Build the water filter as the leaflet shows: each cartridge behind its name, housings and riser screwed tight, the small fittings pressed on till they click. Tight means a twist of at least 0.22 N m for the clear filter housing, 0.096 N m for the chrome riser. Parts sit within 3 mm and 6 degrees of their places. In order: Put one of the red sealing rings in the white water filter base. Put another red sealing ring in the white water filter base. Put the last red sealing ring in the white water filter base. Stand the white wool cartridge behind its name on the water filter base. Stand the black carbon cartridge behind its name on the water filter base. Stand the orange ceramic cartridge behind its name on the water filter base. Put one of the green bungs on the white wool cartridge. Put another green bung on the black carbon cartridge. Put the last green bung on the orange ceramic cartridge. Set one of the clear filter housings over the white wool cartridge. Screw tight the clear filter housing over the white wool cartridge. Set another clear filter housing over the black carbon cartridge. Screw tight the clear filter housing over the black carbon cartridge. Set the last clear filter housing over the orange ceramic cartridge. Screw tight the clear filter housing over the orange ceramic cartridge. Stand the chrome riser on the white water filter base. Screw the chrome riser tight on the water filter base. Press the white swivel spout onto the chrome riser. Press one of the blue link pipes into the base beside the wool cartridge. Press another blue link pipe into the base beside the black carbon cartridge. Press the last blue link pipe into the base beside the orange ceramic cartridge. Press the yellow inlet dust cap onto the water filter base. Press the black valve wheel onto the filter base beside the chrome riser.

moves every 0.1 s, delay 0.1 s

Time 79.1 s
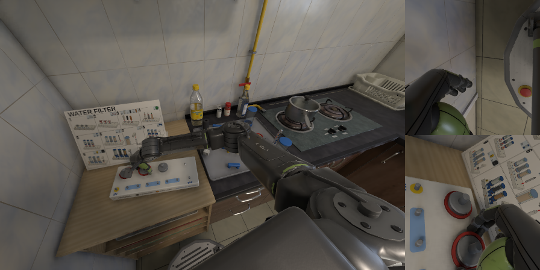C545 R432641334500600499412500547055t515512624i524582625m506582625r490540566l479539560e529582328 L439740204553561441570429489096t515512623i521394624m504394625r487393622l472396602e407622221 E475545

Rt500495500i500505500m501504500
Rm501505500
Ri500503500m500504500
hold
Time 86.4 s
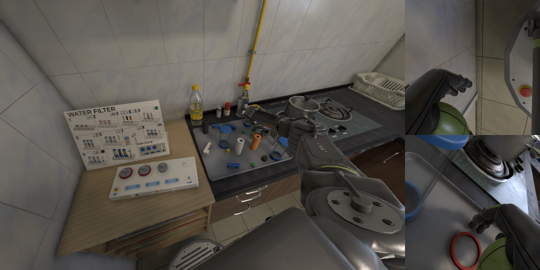C545 R589651400503600498596498530072t515503624i524590625m506590625r490540566l479539560e582578324 L438740204553561441570430489096t515512623i521394624m504394625r487393622l472396602e406622221 E475545

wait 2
Rt500504500i500496500m500497500
Rt500503500i500499500m500496500
Rt500506500i500498500r500500499l500500499
Rt500510500i500496500m500496499r500500497l501500497
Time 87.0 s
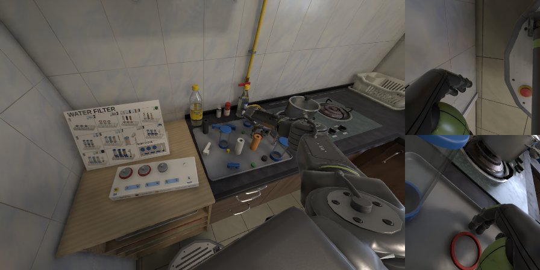C545 R589651400503600498595498530068t515505624i524588625m506588625r490540566l479539560e582578324 L438740204553561441570429489096t515512623i521394624m504394625r487393622l472396602e406622221 E475545

Rt500510500i499495500m500496499
Rt500509500i500494500m500495500r500500497l501500497
Rt500507500i500494500m500495500r500500497l500500497
Rr500500497
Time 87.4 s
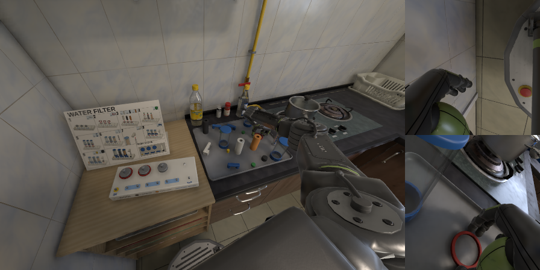C545 R589651400503600498595498530052t515515624i524582625m506582625r490540562l479539556e582578324 L438740204553561441570429489096t515512623i521394624m504394625r487393622l472396602e406622221 E475545

R500500499t500505500i500495500m500496500r500500497l500501498
Rt500506499m500496500r500501498
Rt501505499i500497500l500501499
Ri500497500r499502499
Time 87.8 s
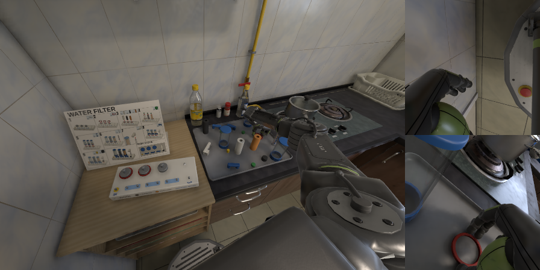C545 R589651400503600498596498530045t515518624i524578626m506578625r491540559l479540554e582578324 L438740204553561441570429489096t515512623i521394624m504394625r487393622l472396602e406622221 E475545

Rt500502500r499501500
Rr500500501l500500501
Rt500501500r500500502l500500502
Ri500499500r500500503l501499503
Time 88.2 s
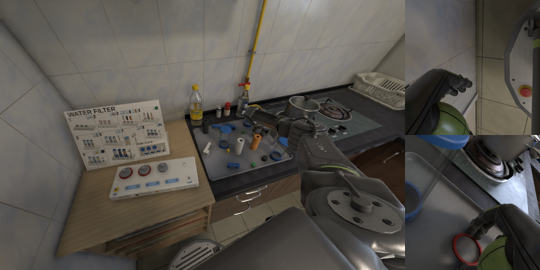C545 R589651400503600498596498530043t515519624i524577626m506577625r490541559l478540554e582578324 L438740204553561441570429489096t515512623i521394624m504394625r487393622l472396602e406622221 E475545

Rt501500500
Rt500501500r500500502
Rt500501500l500500501
R500498499r500500501l500500501
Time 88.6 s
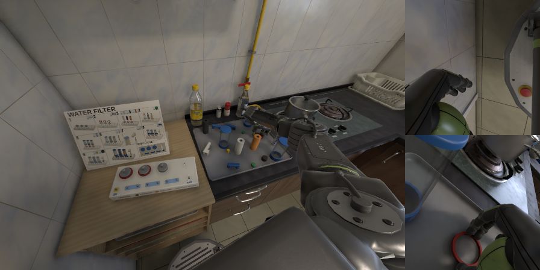C545 R589651400503600498596497529045t515518624i524576626m506578625r490541562l479539556e582578324 L438740205553561441570429489096t515512623i521394624m504394625r487393622l472396602e406622221 E475545

R500490499r500500501l500500501
R499479499500499500500
R498464498500496500500
R497453497500493500500r500499501
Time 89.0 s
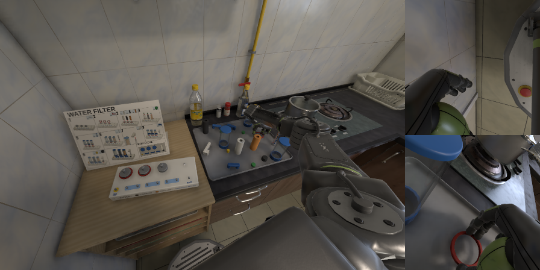C545 R589646400504600498595497531046t515517624i524577626m506578625r490541564l479539558e586574322 L438740204553561441570429489096t515512623i521394624m504394625r487393622l472396602e406622220 E475545

R494446496500491500500
R490445495499489501500l500500501
R484446492499487501500
R479449490499485500500t500499500i500502500m500501500e516481490
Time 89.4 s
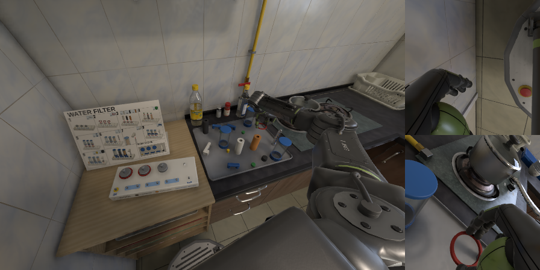C545 R586623398504600498589498545044t515518624i524576626m506577625r490540564l478539558e595565319 L438740204553561441570429489096t515512623i521394624m504394625r487393622l472396602e406622221 E475545

R472454487500483500500t500496500i500503500r500500502l501500501e513482492
R467460484500481501500
R475476487499487501500
R489490494499495500500
